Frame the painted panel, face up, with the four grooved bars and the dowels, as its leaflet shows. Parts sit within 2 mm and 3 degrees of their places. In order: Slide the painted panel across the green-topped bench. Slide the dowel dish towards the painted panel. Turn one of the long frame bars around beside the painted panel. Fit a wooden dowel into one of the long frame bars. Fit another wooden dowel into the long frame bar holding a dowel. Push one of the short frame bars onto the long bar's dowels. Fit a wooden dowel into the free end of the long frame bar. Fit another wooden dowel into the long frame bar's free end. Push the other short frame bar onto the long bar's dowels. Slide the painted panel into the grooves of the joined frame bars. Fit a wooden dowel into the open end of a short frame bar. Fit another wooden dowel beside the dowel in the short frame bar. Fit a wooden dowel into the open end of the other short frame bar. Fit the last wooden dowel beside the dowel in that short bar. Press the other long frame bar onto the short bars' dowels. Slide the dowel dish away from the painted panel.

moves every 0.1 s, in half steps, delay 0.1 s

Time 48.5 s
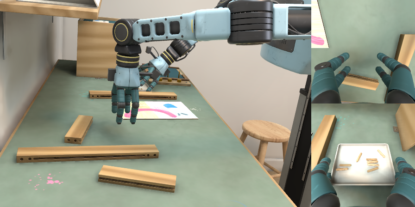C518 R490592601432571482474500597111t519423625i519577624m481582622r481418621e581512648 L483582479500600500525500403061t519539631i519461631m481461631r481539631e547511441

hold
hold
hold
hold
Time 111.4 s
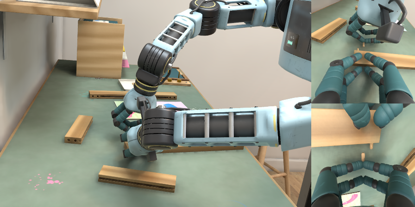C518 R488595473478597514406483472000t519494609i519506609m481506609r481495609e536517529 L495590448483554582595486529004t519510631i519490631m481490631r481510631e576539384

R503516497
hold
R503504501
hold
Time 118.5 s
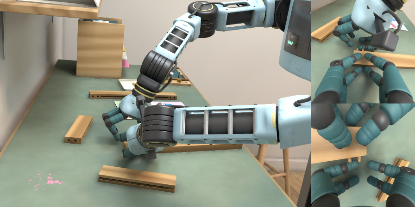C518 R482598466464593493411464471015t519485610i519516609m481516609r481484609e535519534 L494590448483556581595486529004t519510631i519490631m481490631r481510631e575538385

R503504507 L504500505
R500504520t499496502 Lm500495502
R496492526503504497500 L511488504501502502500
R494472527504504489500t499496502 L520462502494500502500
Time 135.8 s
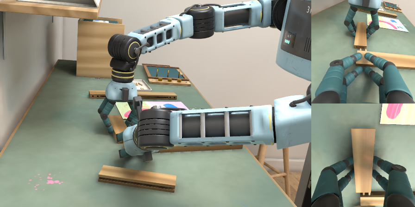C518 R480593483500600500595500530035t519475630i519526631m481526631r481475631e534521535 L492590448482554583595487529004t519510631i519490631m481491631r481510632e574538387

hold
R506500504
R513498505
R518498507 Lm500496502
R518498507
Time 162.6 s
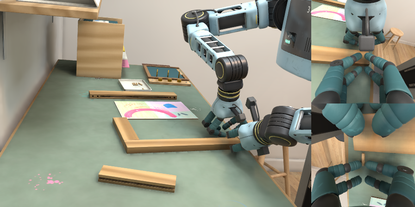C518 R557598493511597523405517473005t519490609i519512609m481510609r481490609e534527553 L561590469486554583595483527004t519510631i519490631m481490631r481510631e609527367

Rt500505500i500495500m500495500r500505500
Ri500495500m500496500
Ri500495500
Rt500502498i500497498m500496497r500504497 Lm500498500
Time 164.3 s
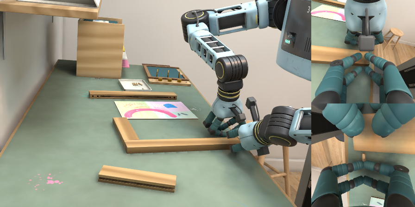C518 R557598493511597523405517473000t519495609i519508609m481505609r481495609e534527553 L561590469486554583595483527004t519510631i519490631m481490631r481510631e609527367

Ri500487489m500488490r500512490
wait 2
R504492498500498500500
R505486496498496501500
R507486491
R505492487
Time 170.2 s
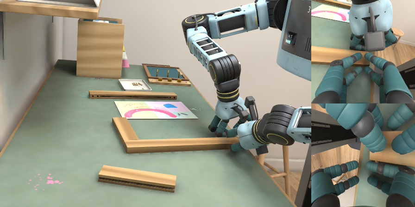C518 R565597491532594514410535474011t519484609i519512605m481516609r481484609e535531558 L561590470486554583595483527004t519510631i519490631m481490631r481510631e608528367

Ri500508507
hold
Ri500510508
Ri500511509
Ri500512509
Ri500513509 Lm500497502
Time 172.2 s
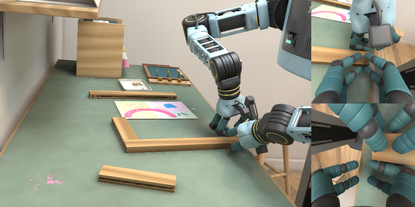C518 R565596492532594513410534473017t519484609i519518611m481516609r481484609e535530559 L561590470486554583595483527004t519510631i519490631m481489632r481510632e607528367

R490506537i500512504 Lr500500499
R494506527i500509503 Lm500498501
R496506517504500498500i500507502
Ri500505502
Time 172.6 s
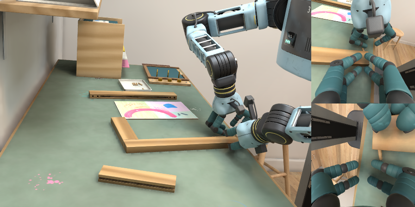C518 R563596497532594513410535473023t519484609i519523613m481516609r481484609e536529564 L561590471486554583595483527004t519510631i519490631m481490632r481510631e607529367

Ri500503502 Lm500498500
R501504506i500502502
Ri500500502
Ri500499501
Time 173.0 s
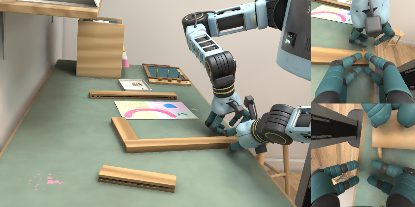C518 R563597498533594514410535473022t519484609i519522612m481516609r481484609e536529564 L561590471486554583595483527004t519510631i519490631m481489631r481510631e607529367

Ri500499501
Ri500498500
Ri500498500 Lm500499500
Ri500498499
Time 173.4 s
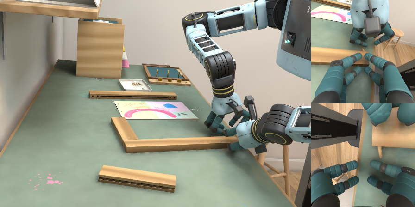C518 R563597498533593515410535473019t519484609i519520612m481516609r481484609e536529564 L561590471486554583595483527004t519510631i519490631m481489631r481510631e607529367

Ri500498499
R500500500501498502500i500498498
R491498495501492508500i500498498 Lm500500501
R481496491504486515500
R473496488505482522500
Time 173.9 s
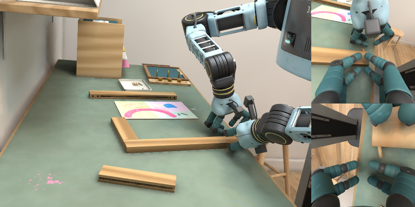C518 R562597498532594515410535473017t519484609i519517610m481516609r481484609e536529564 L561590471486554583595483527004t519510631i519490631m481489631r481510631e607529367

R471496488506478524500
R470496487507478525500
R472496486506478524500
R480496484505482522500
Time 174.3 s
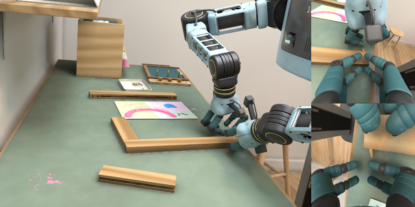C518 R558596496519596521410525464016t519484609i519517609m481516609r481484609e534527558 L561590471486554583595483527004t519510631i519490631m481490631r481510631e607529367

R488498483503486516500
R500502480
R505504481
R507504486 Lm500501500
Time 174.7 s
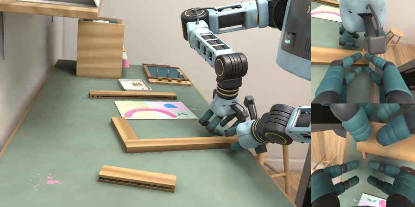C518 R555596493507597524411518457016t519484609i519517609m481516609r481484609e533525552 L561590471486554583595483527004t519510631i519490631m481490631r481510631e607529367

hold
R504500498500500500500
hold
Lm500500499
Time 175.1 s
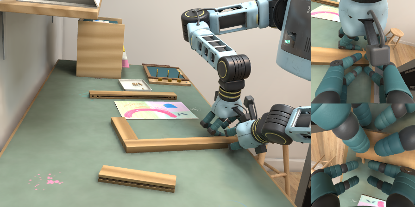C518 R555597491507597525412517456016t519484609i519517609m481516609r481484609e533526550 L561590471486554583595483527004t519510631i519490631m481490631r481510631e607529367

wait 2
R501502502
R502504499
hold
Lm500500501
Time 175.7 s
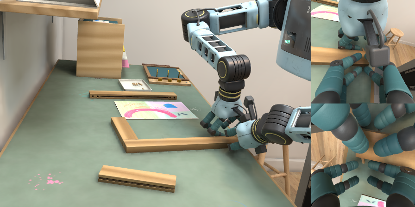C518 R555597491507597525412517457016t519484609i519516609m481516609r481484609e533526549 L561590471486554583595483527004t519510631i519490631m481490630r481510631e607529367

hold
Lm500499501
hold
hold
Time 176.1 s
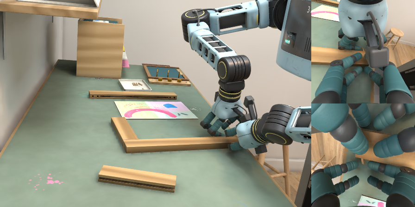C518 R555597491507597524412517457016t519484609i519516609m481516609r481484609e533526549 L561590471486554583595483527004t519510631i519490631m481491631r481510631e607529367

Rt500501500i500499500m500499500r500501500
Rt500505500i500495500m500495500r500505500
hold
Rt500505500i500495500m500495500r500505500
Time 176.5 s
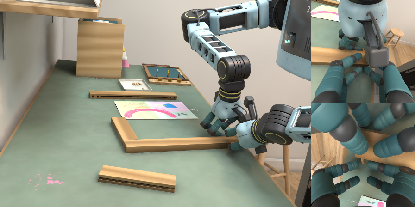C518 R555597491507597524411517457011t519487609i519514609m481514609r481486609e533526549 L561590471486554583595483527004t519510631i519490631m481491631r481510631e607529367

Rt500505500i500495500m500495500r500505500 Lm500498501
Rt500505500i500495500m500495500r500505500
Rt500505500i500496500m500495500r500505500
Rt500504500i500496501m500495500r500505500
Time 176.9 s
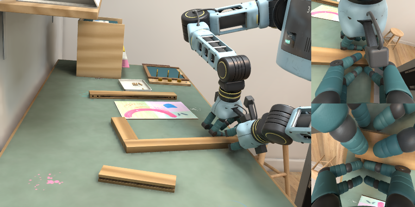C518 R555597491507597524411517457000t519493609i519508609m481508609r481492609e533526549 L561590471486554583595483527004t519510631i519490631m481490631r481510631e607529367

Rt500501499i500498499m500498499r500502499
Rt500502498i500497498m500497498r500503498
R501502502t500504497i500494496m500495496r500505496
Rt500507495i500490493m500490492r500510492
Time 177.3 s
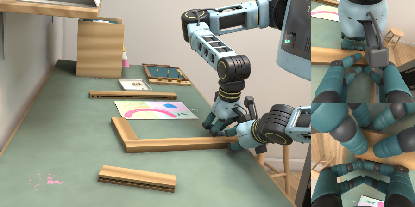C518 R555597491507597524412517457000t519494609i519507609m481506609r481494609e533526549 L561590471486554583595483527004t519510631i519490631m481490631r481510631e607529367

Rt500509493i500487490m500487490r500513490
Rm500488490r500512490 Lm500497501
hold
hold
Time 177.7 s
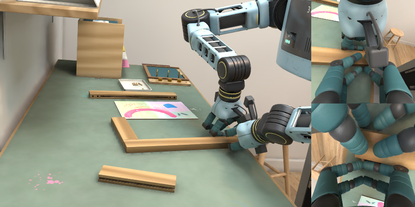C518 R555597491507597524412517457000t519494609i519507609m481505608r481495608e533526549 L561590471486554583595483527004t519510631i519490631m481490631r481510631e607529367

R503500501500502500500
R503498503500506500500
R503498503500510500500
R504496505500514500500
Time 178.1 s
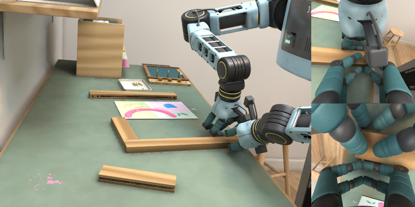C518 R556597491507597524411517458000t519494609i519507609m481505608r481495608e533526550 L561590471486554583595483527004t519510631i519490631m481490631r481510631e607529367

R504494505500514500500t500507495i500491494m500492494r500508494
R506494504500514500500t500505496i500494496m500495496r500505496
R505496502500512500500
R506498498t500503498i500495497m500496497r500504497
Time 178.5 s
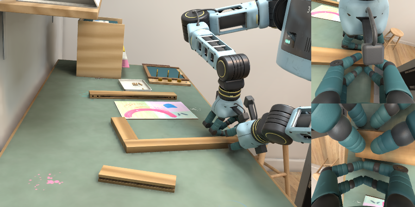C518 R556596491509597524408517465000t519495609i519506608m481506608r481495609e533526551 L561590471486554583595483527004t519510631i519490631m481490631r481510631e607529367

R505498496m500495497r500505497
Rt500504497i500494496m500494496r500506496 Lm500497501
Ri500493495r500507495
Rt500505496m500493495
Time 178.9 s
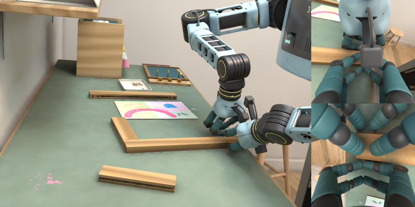C518 R557596490510597523407517467000t519495609i519506609m481506609r481494609e533526550 L561590471486554583595483527004t519510631i519490631m481490631r481510631e607529367

Ri500492494m500492494r500508494
Rt500504497i500494496m500494496r500506496
Rt500501499i500499499m500499499r500501499
Rt500500499
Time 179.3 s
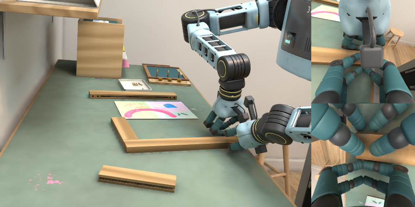C518 R557596490510597523407517467000t519495609i519506608m481506609r481495609e533526550 L561590471486554583595483527004t519510631i519490631m481490631r481510631e607529367

Ri500499499m500499499r500501499
Ri500499499
Rr500501498
R502500499m500499498
R503500497 Lm500496501
hold
Rm500499499
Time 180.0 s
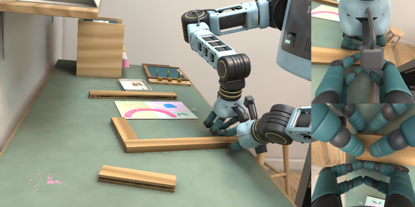C518 R557596490510597523407517467000t519494609i519507608m481507608r481493608e533526550 L561590471486554583595483527004t519510631i519490631m481490631r481510631e607529367

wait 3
Rt500500499i500499499
Rt500497500i500502500m500502500r500498500
Rt500492501i500507501m500507501r500493501
Rt500489501i500510501m500510501r500490501
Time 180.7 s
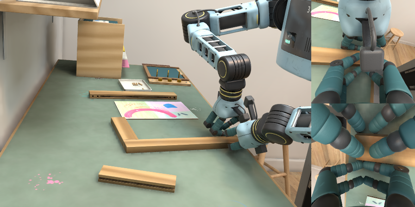C518 R557596490510597523407517467000t519493609i519507608m481507608r481493608e534527549 L561590471486554583595483527004t519510631i519490631m481490631r481510631e607529367

Rt500492500i500509501
Ri500507501 Lm500497502
Ri500505501
hold
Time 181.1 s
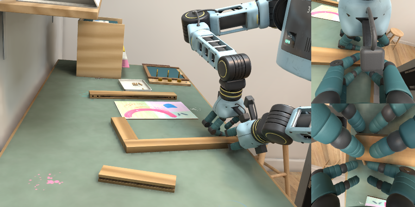C518 R557596490510597523407517467016t519483609i519516609m481516609r481484609e534526549 L561590471486554583595483527004t519510631i519490631m481490631r481510631e607529367

R500500504t500501500m500499500
R495500519i500501501r500501500 Lm500497501
R493500534501500497500i500500501
R499500539499502492500i500498500
